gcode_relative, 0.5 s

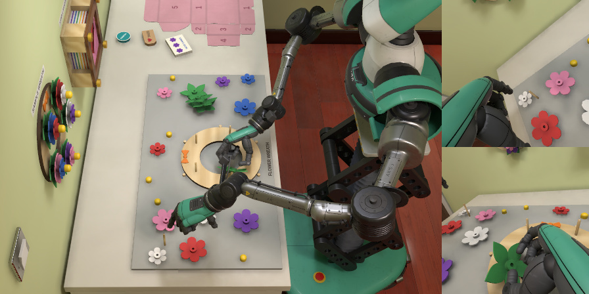R 431 76 48, 11 71 -69, 99 -6 9, 15, tips 17 25 106, 17 68 107, 7 43 74, -9 40 66, -21 39 60. L 553 347 145, 0 1 -100, -100 -1 0, 72, tips 15 12 123, 15 -105 124, 6 -44 75, -10 -40 66, -21 -39 60. Base. Camera 521 1194 1491, -3 -64 -77, -100 1 2

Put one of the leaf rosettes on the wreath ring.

T1 G91 G1 X1.3 Y9.2 Z-9.8 A0.0 B0.0 C0.0 S8.6
T1 M100 (thumb) 0.4 4.6 -0.2
T1 M100 (index) 0.1 -3.7 0.7
T2 G91 G1 X0.0 Y0.0 Z0.0 A0.0 B0.0 C0.0 S71.6
